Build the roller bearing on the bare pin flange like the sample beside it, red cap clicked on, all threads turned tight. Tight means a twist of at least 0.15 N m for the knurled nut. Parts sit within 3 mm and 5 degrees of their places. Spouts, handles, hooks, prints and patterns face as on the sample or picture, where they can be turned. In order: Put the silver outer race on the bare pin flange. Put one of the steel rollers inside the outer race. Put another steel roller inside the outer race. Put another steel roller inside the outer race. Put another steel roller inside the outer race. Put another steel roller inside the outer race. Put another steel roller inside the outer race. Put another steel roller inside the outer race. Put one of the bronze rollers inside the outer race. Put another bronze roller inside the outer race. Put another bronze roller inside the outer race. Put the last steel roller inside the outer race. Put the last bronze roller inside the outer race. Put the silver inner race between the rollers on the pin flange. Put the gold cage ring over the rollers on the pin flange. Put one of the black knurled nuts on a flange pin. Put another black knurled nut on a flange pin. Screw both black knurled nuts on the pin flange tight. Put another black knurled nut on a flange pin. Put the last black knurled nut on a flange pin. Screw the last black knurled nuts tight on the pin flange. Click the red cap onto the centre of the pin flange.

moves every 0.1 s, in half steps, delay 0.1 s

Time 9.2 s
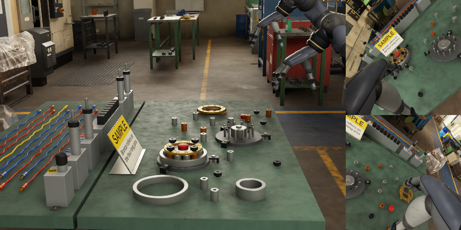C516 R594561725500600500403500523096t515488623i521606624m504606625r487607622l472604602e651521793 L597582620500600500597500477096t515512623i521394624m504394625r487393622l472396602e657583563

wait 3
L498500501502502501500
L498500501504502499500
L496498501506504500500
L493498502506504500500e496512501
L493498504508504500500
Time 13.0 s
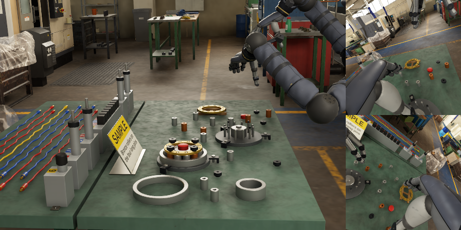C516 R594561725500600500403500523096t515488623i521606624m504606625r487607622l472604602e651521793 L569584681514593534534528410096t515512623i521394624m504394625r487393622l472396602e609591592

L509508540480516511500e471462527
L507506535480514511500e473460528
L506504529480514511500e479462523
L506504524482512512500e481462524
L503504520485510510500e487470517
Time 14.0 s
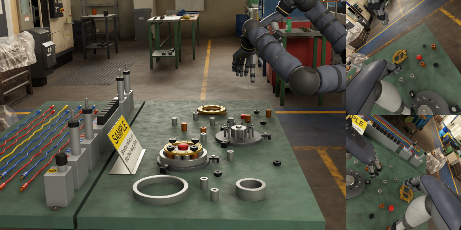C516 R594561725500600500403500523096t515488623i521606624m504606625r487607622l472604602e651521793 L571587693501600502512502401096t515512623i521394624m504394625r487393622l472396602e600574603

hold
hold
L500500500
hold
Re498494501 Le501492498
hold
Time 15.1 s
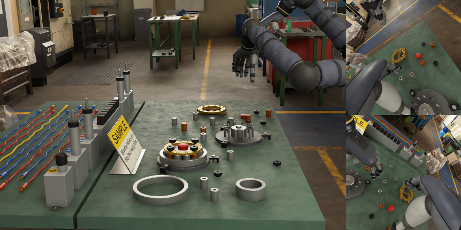C516 R594561725500600500403500523096t515488623i521606624m504606625r487607622l472604602e650517794 L571587693500600500511500401096t515512623i521394624m504394625r487393622l472396602e600569602

Re493476504 L502502501e504480493
Re491474504 Le504480493
Re491472504 Le504480493
Re491472504 Le504478493
Re489474503 Le504478493
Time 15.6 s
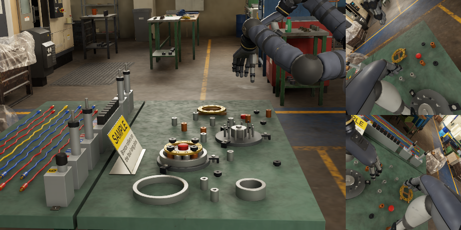C516 R594561725500600500403500523096t515488623i521606624m504606625r487607622l472604602e647509795 L571587693500600500511500401096t515512623i521394624m504394625r487393622l472396602e601564600

Re489474503 Le504478495
Re489472501 Le504478495
Re489472501 Le504476495
Re487474501 Le505476495
Re487474501 Le505476495
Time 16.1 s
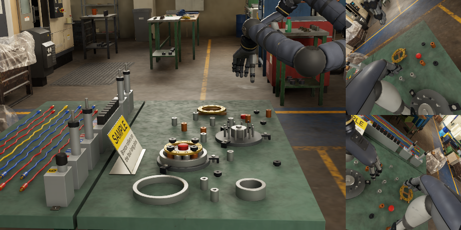C516 R594561725500600500403500523096t515488623i521606624m504606625r487607622l472604602e644502796 L571587693500600500511500401096t515512623i521394624m504394625r487393622l472396602e602557598

Re487474501 Le505476497
Re488474499 Le505476497
Re488474499 L500498500e505476497
Re488474499 Le505476497
R502498501e490478499 Le502480499
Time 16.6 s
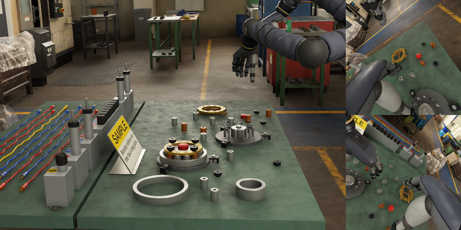C516 R594561725500600500403500523096t515488623i521606624m504606625r487607622l472604602e641495795 L571587693500600500511500401096t515512623i521394624m504394625r487393622l472396602e604550597

Re492486500 Le502484499
Re494490498 Le502488499
L500498500
Re496494499 Le500494500
hold
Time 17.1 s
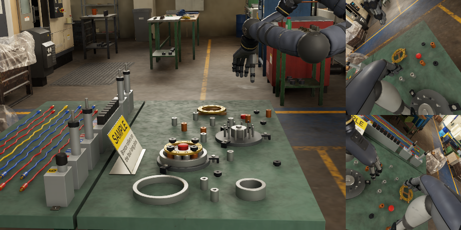C516 R594561725500600500403500523096t515488623i521606624m504606625r487607622l472604602e639492795 L571587693500600500511500401096t515512623i521394624m504394625r487393622l472396602e604548597

hold
hold
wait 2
Li498500500m500513500r500505501
Li496500500m500539491r500528499l501515506
Li495500500m501557468r501560478l505546502
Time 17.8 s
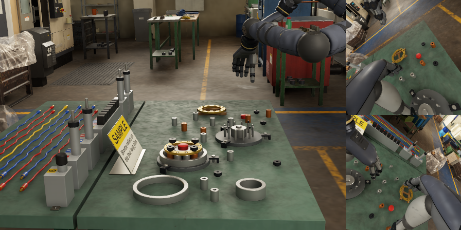C516 R594561725500600500403500523096t515488623i521606624m504606625r487607622l472604602e639492795 L571587693500600500511500401095t515512623i519394624m504409625r487402623l472398604e604547597

Lm502547453r502559452l507564478
Li498500500m502524459r504536447l506548454
Ll503521458
Ll500500478
Lr500499497l500499493
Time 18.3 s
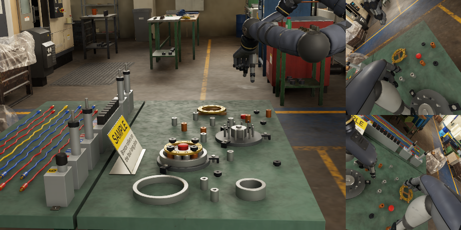C516 R594561725500600500403500523096t515488623i521606624m504606625r487607622l472604602e639492795 L571587693500600500511500401072t515512623i516395624m506456575r490460568l478462564e604547597

Ll500499497
Ri498500500m500487500r500495501 Ll501500498
Ri496500500m500461491r500472499l501485506
Ri495500500m501443468r501440477l505454502
Rm502453453r502441452l507436478
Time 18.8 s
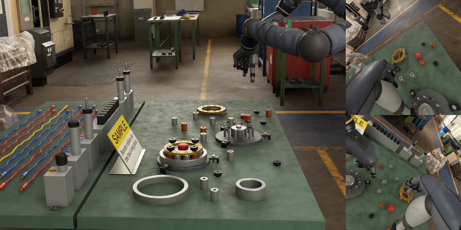C516 R594561725500600500403500523078t515488623i517605624m505557606r485560612l473573609e639492795 L571587693500600500511500401072t515512623i516395624m506457575r490459566l479461560e604547597

Ri498500500m502476459r505465447l506452454
Rm501494478r502491467l504480458
Rl501499479
Rr500501497l500502494
Rr500500498l500501497 B500500501
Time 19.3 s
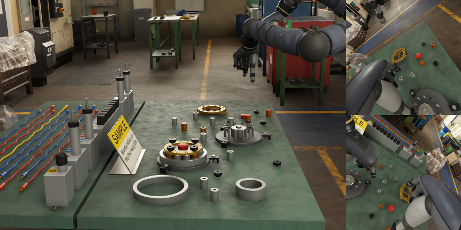C516 R594561725500600500403500523072t515488623i516605624m506544575r490540568l478539563e639492795 L571587693500600500511500401072t515512623i516395624m506457575r490459566l479461560e604547597

B500500507
B500500516
Rl501500499 B500500526
R499500496 L499500496 B500500535
B500500544
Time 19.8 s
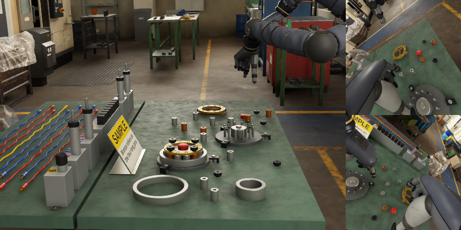C516 R592561715500600500401500515072t515488623i516605624m506544575r490540566l479539560e632492790 L572587681500600500520500402072t515512623i516395624m506457575r490459566l479461560e612547590

L501500496 B500500551
B500500557
L502498499 B500500563
R501498498 B500500569
B500500573
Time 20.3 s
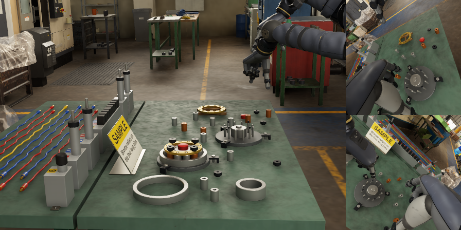C516 R590561689500600500400500491072t515488623i516605624m506544575r490540566l479539560e612492772 L579587651500600500543500410072t515512623i516395624m506457575r490459566l479461560e638547573

L501500498 B500500577
B500500579
R502500501 B500500580
B500500579
B500500578
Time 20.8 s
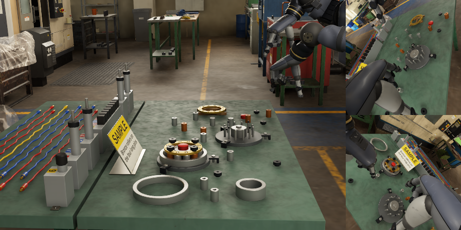C516 R598561656500600500408500461072t515488623i516605624m506544575r490540566l479539560e593492742 L598587616500600500568500427072t515512623i516395624m506457575r490459566l479461560e678547560

B500500576
B500500573
B500500568
B500500563
B500500556
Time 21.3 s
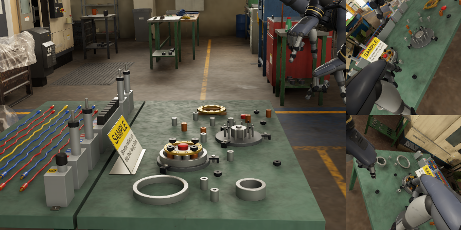C516 R612561630500600500421500438072t515488623i516605624m506544575r490540566l479539560e585492711 L623587592500600500585500447072t515512623i516395624m506457575r490459566l479461560e715547558

B500500549
B500500541
L497500503 B500500533
R497500503 B500500524
B500500515
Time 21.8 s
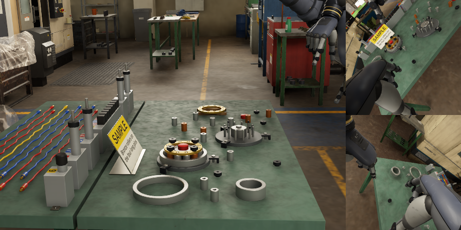C516 R621561619500600500430500428072t515488623i516605624m506544575r490540566l479539560e584492694 L637587582500600500591500459072t515512623i516395624m506457575r490459566l479461560e735547562

L498498501
B505500499
B514500495
B525500492
B534500490
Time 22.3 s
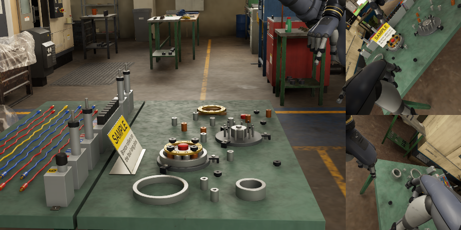C516 R617560616500600500430499429072t515488623i516605624m506544575r490540566l479539560e579492690 L633586580499600500591501458072t515512623i516395624m506457575r490459566l479461560e731547558

R491504493 B542500487
B549499485
B556499483
B560499483
B563499483
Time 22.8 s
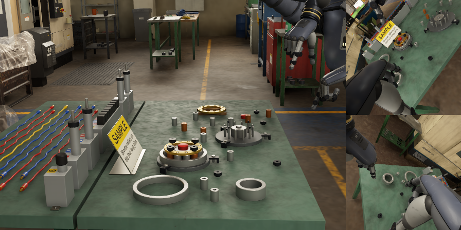C516 R592561601500600500426500433072t515488623i516605624m506544575r490540566l479539560e559492677 L605586564500600500588500453072t515512623i516395624m506457575r490459566l479461560e703547537

B565499482
B565499482
B562499482
B559499483
B555499484
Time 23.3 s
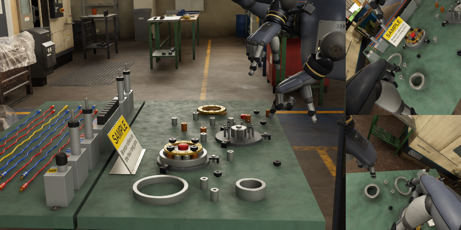C516 R560561584500600500421500438072t515488623i516605624m506544575r490540566l479539560e533492663 L571587546500600500585500447072t515512623i516395624m506457575r490459566l479461560e667547513

B548499486
B540499489
B532500492
B523500495
B513500496
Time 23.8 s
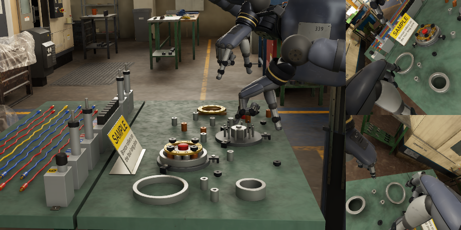C516 R540561575500600500419500442072t515488623i516605624m506544575r490540566l479539560e517492655 L549587536500600500583500444072t515512623i516395624m506457575r490459566l479461560e645547500

hold
hold
hold
hold
hold
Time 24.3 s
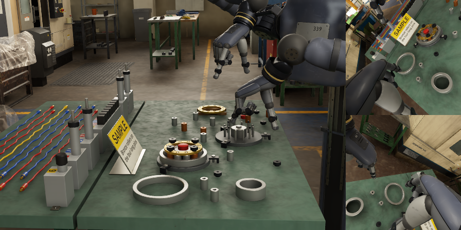C516 R541561576500600500419500442072t515488623i516605624m506544575r490540566l479539560e516492655 L550586537500600500583500443072t515512623i516395624m506457575r490459566l479461560e643547499

R465502500501486502500t500502501i500498501 L476502504t500498501i500502501
R434500504501474504500t500510501i499490501 L455500512498502501500t500490501i499510501
R410500510501470502500t500512501i499489501 L436498519495504503500t500488501i499511501
R394500514501470502500t500513501i500487501 L425498522495502503500t500487501i500513501
R389500510499470504500i500487500e482536572 L423500522495502503500i500513500
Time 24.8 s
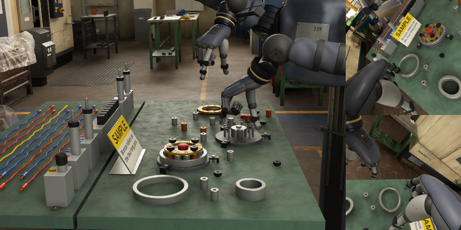C516 R519561577497600501435499424051t515501627i515592625m506544575r490540566l479539560e510499669 L534586540498600498582500442051t515499627i515408625m506457575r490459566l479461560e631548501

R392500507501470504500i500487500e487532559 L424502518497502503500i500513500
R395502505501468504500t500503498i500489500e489534547 L427500517497502503500t500497498i500511500
R396508506500468506500t500508499i500488500 L427502517496502505500t500492499i500512500
R404534508500470506500t500510500i500490500 L429514517496502505500t500490500i500510500
R419562508501470504500t500511500i500495500 L432528518497502503500t500489500i500505500
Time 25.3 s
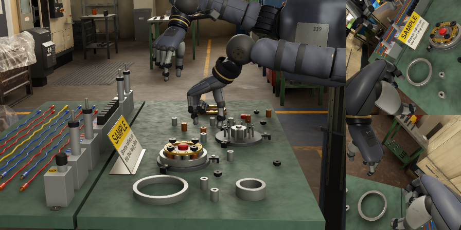C516 R493564578493600500457497410034t515510624i515574625m506544574r490540566l479539560e507510681 L516588544496600495580501440034t515490624i515426625m506457575r490459566l479461560e611549509

R436584505501468504500t500511500i500497500 L439544516495502503500t500489500i500503500
R454596501500468506500t500509500e488552499 L449556512495502503500t500491500e460516532
R466602501500470506500t500506499i501489498m500500499r500501499l500500499e490552493 L462564508497502503500t500494499i501511498m500500499r500500499l500500499
R477602502500470506500t500501500i500499500m501500500r500501500e490560491 L471566506497502503500t500499500i500501500m500499500
R482606503501470504500t500505499i500494499m500500499e493562490 L477572508497502503500t500495499i500505499m500500499
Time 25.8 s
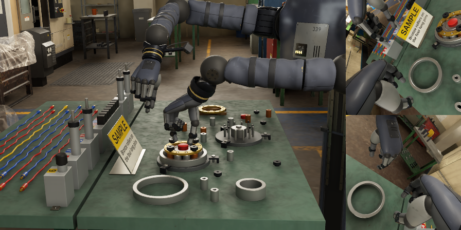C516 R480591579489599499485497401018t515522624i516567625m506543574r490540565l479539559e503525680 L502604548494599492579500439018t515478624i516434625m506457574r490459566l479461559e600555518

R484608504501470504500t500501501i499505501m500500501r500500501e494564484 L479574507496502505500t499499500i499495501m500500501
R489608503500468506500t500501500e497570480 L486578504496502505500t500499500r500500501
R494606500500468506500 L491578504497502503500
R496608501503470505500l500500501 L496578501497502503500
R498604499501470504500 L498574501497504503500
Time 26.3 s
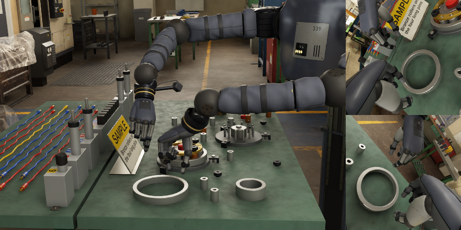C516 R477624580486599497517499402020t515523624i515571626m506543575r490540566l479539560e503545674 L498627549490599489577500437019t515477624i515429626m506457575r490460566l479461559e597565525

R500584500500468506500 L498558499495502503500
R499558502500470506500 L499538502495502503500
R500528500501482504500 L502518501
R502508501 L502504501
hold
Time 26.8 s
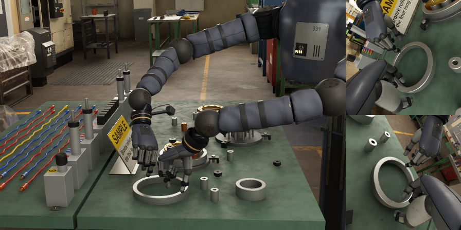C516 R477635579484598494534500406020t515523624i515571626m506543575r490540566l478539560e506557669 L498635549489598487577500436019t515477624i515429626m506457575r490460566l479461559e597569528

R500500500500500500500
hold
hold
R501514502t500504500i500495500e501502498 L500516500t500497500i500505500
R503528505i500494500e503510497 L499530502t500496500
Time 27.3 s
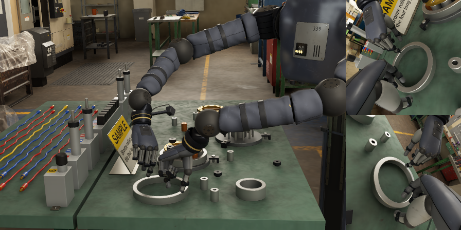C516 R477637580484598494534500406017t515524624i515569626m506543575r490540566l478539560e506557669 L498637549489598487577500436017t515476624i515431626m506457575r490460566l479461559e597570529

R501532504t500504500e505518495 L499534504t500496500i500505500
R499528502t500503500i500495499m500500499r500500499l500500499e506518493 L499526502i500504499m500500499
R500516500t500509498i501490497m500500497r500500497l500500498e504510495 L502514501t500492498i501510497m500500497r500500498l500500499
Rt500501500i500501500m500500499r500499500l501500500 L502504501t500499500i500502499m500500499r500500499l501500500
Ri500503501m500500501r500500501 Lt500495499i501505499m500500499r500500499l500500499
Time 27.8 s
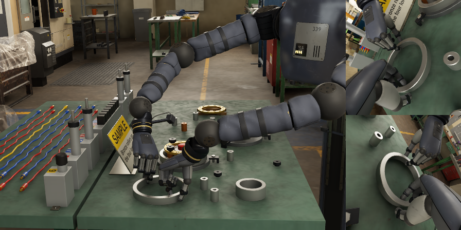C516 R477642580484598494534500406007t515531623i516563625m506543573r490540565l479539559e507561668 L498642549489598487577500436007t515470623i516439624m507457573r490460565l479461559e596573531

Ri499505501 L500500500t501493498i501507498m500500497r500500497l501500497
Lt500502501i500496501m500500501r500500501l500500501
Rt500503500i500496500 Lt500501502i499494502
Rt500505500 Lt501492498i501506498m500500502r500500501l500500501
Ri501495500 Lt502476491i504524491m500500497r500500497l500499498
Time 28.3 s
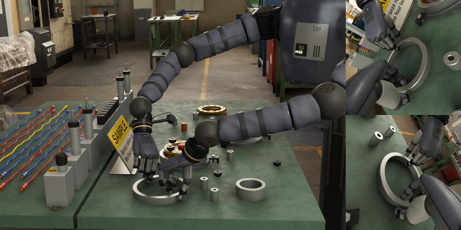C516 R477642580484598494534500406008t515531624i515563626m506543574r490540566l479539560e507561668 L498642549489598487577500436006t516468624i516437625m507457574r490460566l479461559e596573532

Rt500504500i501495500 Lt504465483i507535482r500500497l501500497
Rt500503500i501495500 Lt503471487i504528487m500500497r500500497l501499497
Rt500503500i500499500 Lt503474488i503525488m500500497r500500497
Rt500499500i500498499 Lt504473487m500500497l500500498
Rt501512496i502485495m500500498r500500498l500500499 Lt504472487i504525487m500500497r500500497l500500498
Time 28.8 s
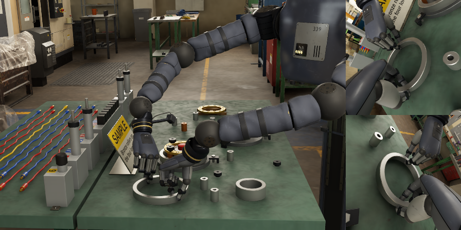C516 R477641580484598494534500406003t515534624i516560626m506543574r490540566l479539560e507561668 L498642549489598487577500436000t515465623i517443624m507457568r490460561l479460555e596573532

Rt503526489i505472487m500500497r500500497l500500497 Li504526486m500500497l500500498
Rt504535482i507464480m500500497 Lt505471486i505527486m500500497r500499497l500499498
Rm500500497r500500497 Lt505470485m500500497l500499498
Rt504531485i506469483m500500497r500500497l501500498 Li505528485
Rt503523491i504475489m500500497l501501498 Lt506469484m500499498r499499498l500499499
Rt502515495i502483494m500500497r500500497l501500498 Li506529484l500499499
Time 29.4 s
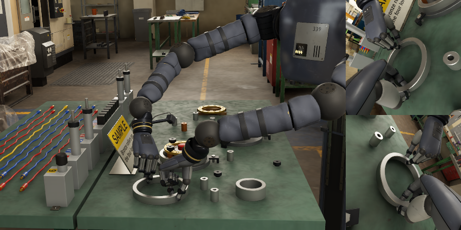C516 R477642580484598494534500406000t515536623i516558625m507544570r490540562l479540556e507561668 L498642549489598487576500436000t515464623i516443624m507456564r490459557l478459552e596573532

Rt502514495m500500497r500500497l500500498
R499498502m500500497l500500498 Lr500498499
R499490502t503516494i503483493m500500497r500501497l500500498 L500490500
R499474502t503517494i504481492m500500497l500501498 L500474500
R500436500t503521492i504478490 L501434498
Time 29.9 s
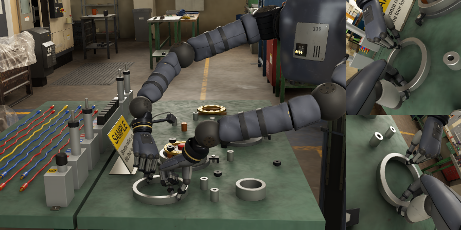C516 R477640580484599494534500406000t515535624i516558626m507544565r491541558l479540553e506560669 L498640549489599487576500435000t515464623i517443624m507455563r490457556l478458551e596572531

R500398500t503525490i504475488m500501498r499501499l500501499e483440524 L502398499e507450460
R504378501t503528488i503471485r499501499l500501499e485432525 L504378499e505440460
R506380502t503530485i503468482e489436524 L504380501e503442468
R501386502t505533483i506465480r500502499e493442519 L502384501e501444473
R499396502i507466480e496448515 L500394500e499450481
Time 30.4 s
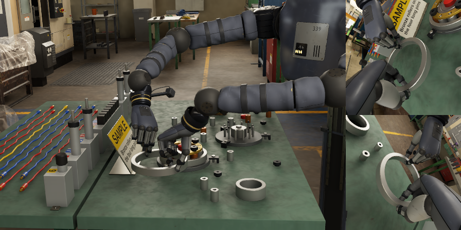C516 R477614580483598494534500406000t515536624i517557626m507545563r490542556l478542551e503543675 L498614549489598487576500435000t515464623i517443624m507455563r490457556l478458551e598558522

R500432500e498468508 L501432498e499468489
R502474501e499490502 L502474499e499486496
Re500498500
hold
B499500499
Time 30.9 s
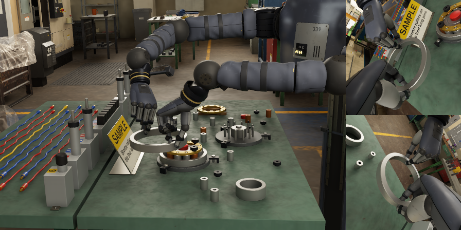C516 R477603580484599494534500406000t514536624i516557625m507545563r490543556l478542551e503539676 L498603549489599487576500435000t515464623i517443624m507455563r490457556l478458551e597554520

B496500493
Lt507469485 B489500481
R502494507 L505492505 B481501467
B473501454
R504492514 L507490512 B467502445
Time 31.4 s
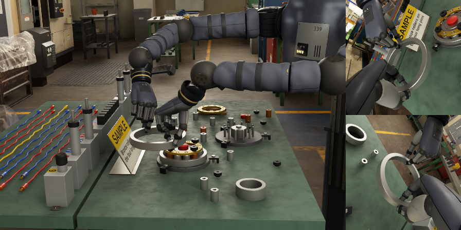C516 R478603598484599496525500403000t514537624i516557625m507545563r490543556l478542551e514539692 L496604566488599489570500429000t515464623i517443624m507455563r490457556l478458551e593554528

L506492508 B463502437
R505494505 B460503431
B457503429
B457503429
B458503431
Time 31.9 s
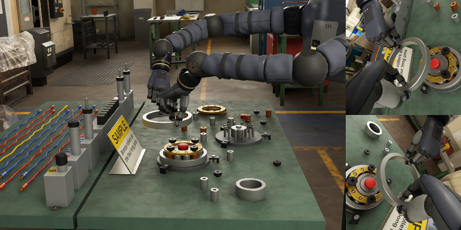C516 R491603647483599500502500400000t514537624i516557625m507545563r490543556l478542551e553540733 L501603610485599491551500414000t515464623i517443624m507455563r490457556l478458551e586554553

B461503434
Rt507533483 B465502442
B471502451
B477501462
R497496495 L498496493 B484501474
